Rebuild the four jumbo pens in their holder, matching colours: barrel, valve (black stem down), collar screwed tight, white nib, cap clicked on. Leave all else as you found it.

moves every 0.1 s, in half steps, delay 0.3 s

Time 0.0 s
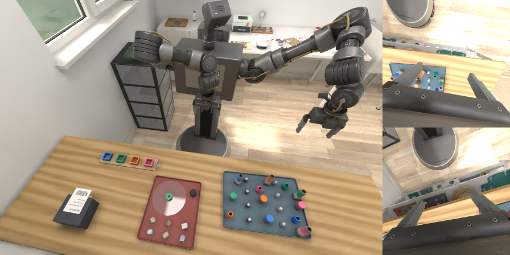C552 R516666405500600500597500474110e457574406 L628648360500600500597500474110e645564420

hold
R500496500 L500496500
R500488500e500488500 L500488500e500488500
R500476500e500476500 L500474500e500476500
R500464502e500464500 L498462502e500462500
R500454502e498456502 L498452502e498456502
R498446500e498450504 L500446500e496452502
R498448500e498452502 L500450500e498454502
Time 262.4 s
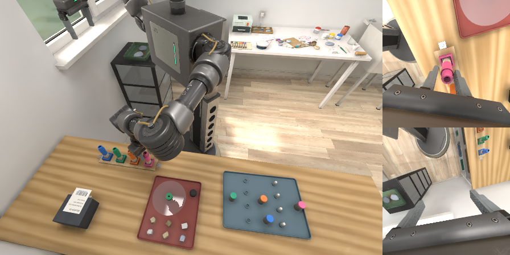C552 R382574445494600506477505403110e389501505 L439688357500600500455500411037e478593318

L502500500500426500500
L500500500500456500500
L500500498500480500500
hold
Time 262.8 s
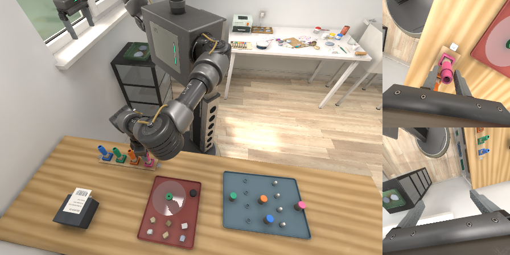C552 R382574445494600507477505403110e389501505 L439688357500600500524500403037e478593318

hold
L500500502500500500463
hold
hold
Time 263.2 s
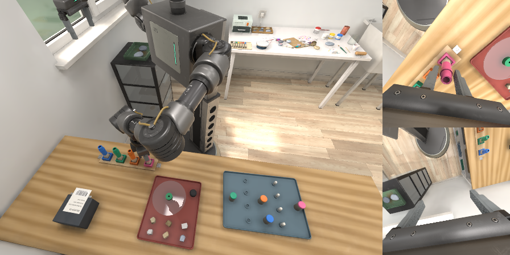C552 R382574445494600507477505403110e389501505 L439688357500600500537500407037e478594318

hold
hold
hold
L500500500500524500500
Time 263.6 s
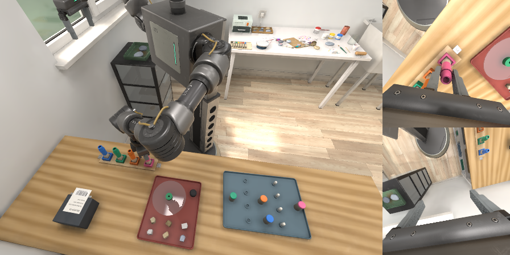C552 R382574445494600507477505403110e389501505 L439688357500600500538500407027e478594318

L500500500500566500500e494486501
L500500500500600500500
L500500500500610500500
L500500500500612500500
L500500500500612500500e494484501
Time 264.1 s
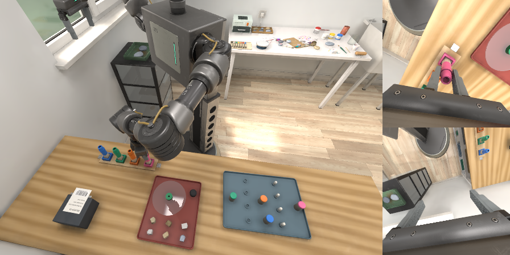C552 R382574445494600507477505403110e389501505 L439688357500600500500500400027e477592318

L500500500500612500500
L500500502500614500500
L500500502500614500500
L500500502500612500500e494486501
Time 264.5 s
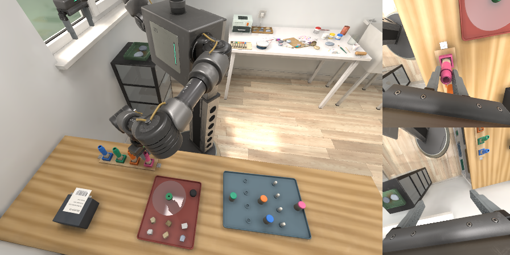C552 R382574445494600507477505403110e389501505 L439688357500600500431500428027e476589318

L500500500502612500500
L500500500502612500500e494484503
L500500500502614500500
L500500502500614502500
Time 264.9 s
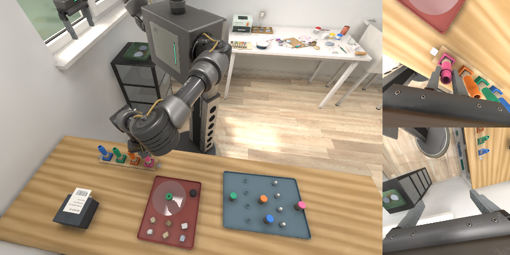C552 R382574445494600507477505403110e389501505 L439688357500600500400500497027e474587319

L500500502500612500500e492482503
L500500502502614500500
L500500502502614500500
L500500502502614500500
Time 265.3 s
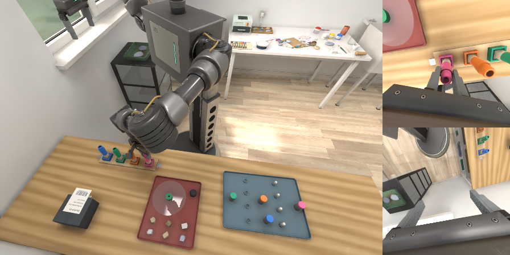C552 R382574445494600507477505403110e389501505 L439688357500600499427501568027e473584320

L500500502502614500500
Re500498500 L500500500500612500500e502500498
L500500500500612500500
L500500502502612500500
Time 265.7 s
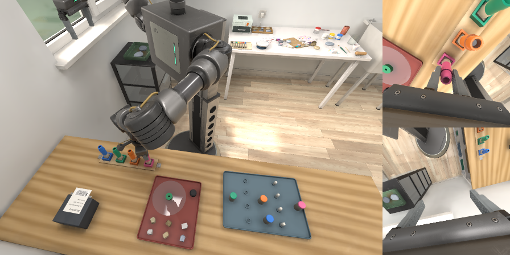C552 R382574445494600507477505403110e389501505 L439688357500600500496500600027e471582320

L500500502502614500500e502500496
L500500502502612500500e505506494
L500500502502614500500
L500500502502614500500
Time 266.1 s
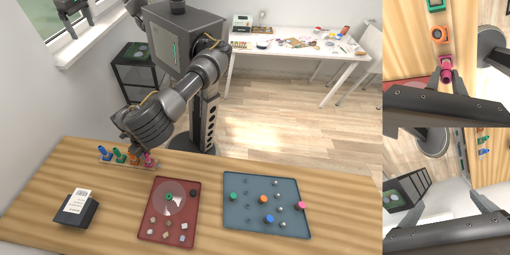C552 R382574445494600507477505403110e389501505 L439688357500600499567501574027e471581320

Re500498500 L502500500500616500500e502504498
L500500500498616500500
L500500498498592500500
L500500500500550500500
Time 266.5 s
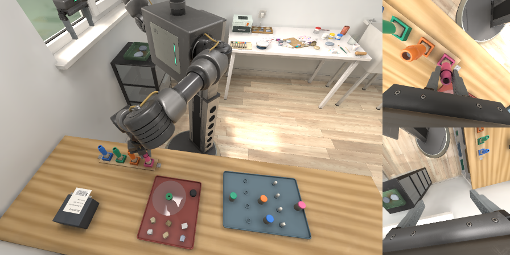C552 R382574445494600506477505403110e390501505 L439688357500600500600500506028e472582320

hold
L500500500500504500500
hold
L500500500500502500516
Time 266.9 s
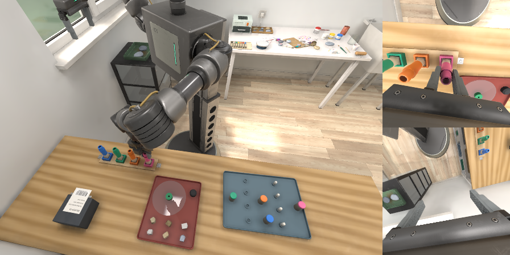C552 R382574445494600507477505403110e390501505 L439688357500600500594500466027e472581320

hold
hold
hold
hold
hold
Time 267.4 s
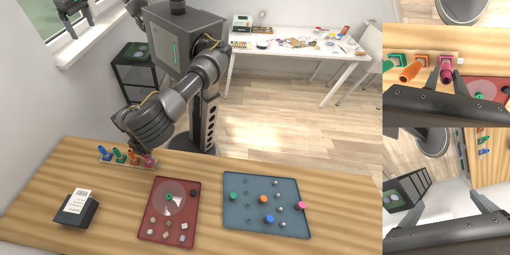C552 R382574445494600507477505403110e390501505 L439688357500600500594500465043e471581320

L500476500
L500454500
L504432500
L518428498500496500485
L549448491500486500500
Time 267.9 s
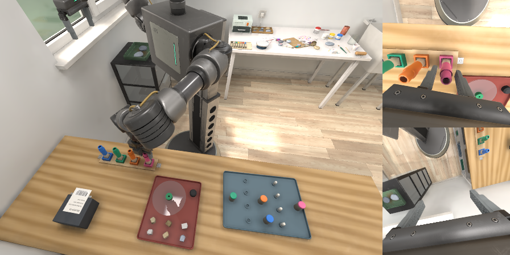C552 R382574445494600507477505403110e390501505 L439685357500600500594500465043e472578320

L584478485500474500500
L609502478500466498500
L616510469500464500500
L612514454500462500500e629532458
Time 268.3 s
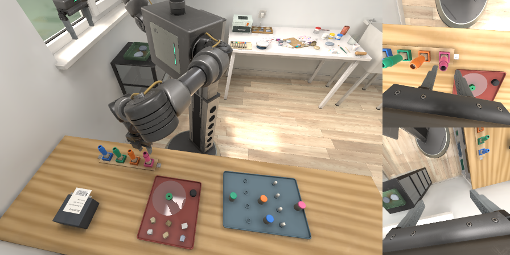C552 R382574446494600506477505403110e390501505 L445674356500600500596500471028e481571316

L605514441500464500500
L600512435500464498500
L602512433500464498500e660530490
L604512437500462500500
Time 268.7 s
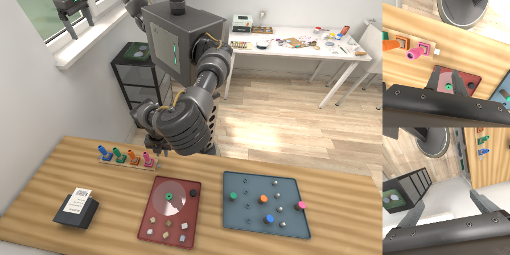C552 R382574445494600507477505403110e389501505 L467676348499600500600501496028e505576308

L609512444500462500500
L614510454500464500500
L615508465500464500500
L618510475500462500500
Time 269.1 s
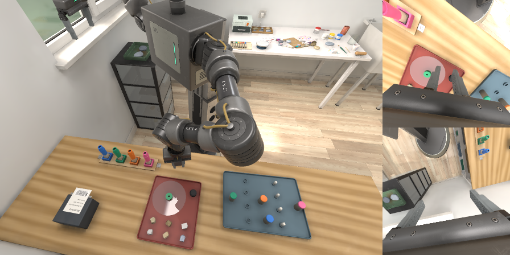C552 R382574445494600507477505403110e389501505 L488678335500600500598500521028e538581307

L619510483498464500500
L619510493498464498500
L621510499500464498500
L620510509500462500500
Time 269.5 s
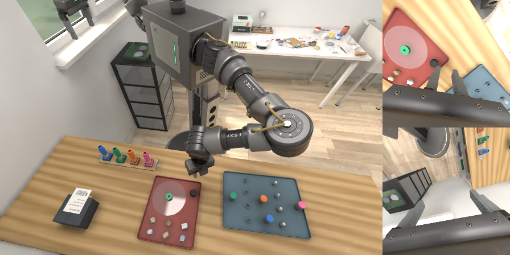C552 R382574445494600507477505403110e389501505 L511680328499600501589500545028e568584318

L621510520500464500500
L617510531498464500500
L615512535500464498500e584504616
L616514527500462498500e571504617
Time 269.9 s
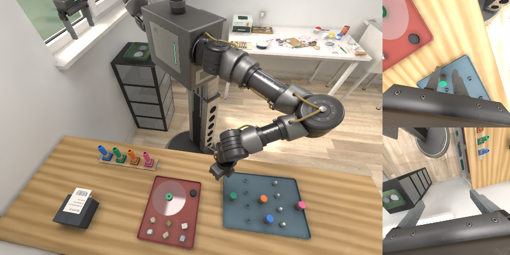C552 R382574445494600507477505403110e389501505 L535682328499600500575500567028e592586338

L617514515500462500500e558500613
L619512501500464500500e545494600
L622512491500464500500e533500586
L621512483500464498500
